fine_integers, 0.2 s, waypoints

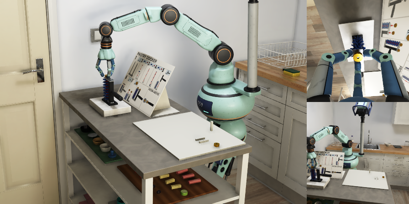R 594 -216 1052, 0 0 -100, -80 60 0, 31, tips 0 -23 146, 20 12 147, -20 11 146. Base. Camera 1498 1942 1717, -46 -82 -33, -88 48 1
59376,-21593,105198,13981,-28109,-44,3055,0,-2347,14643,2023,1165,14657,-1999,1139,14629,0,0,0

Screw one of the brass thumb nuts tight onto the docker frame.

59336,-21569,105211,14098,-28055,-39,2546,0,-1847,14643,1623,965,14657,-1599,939,14629,22,-34,2
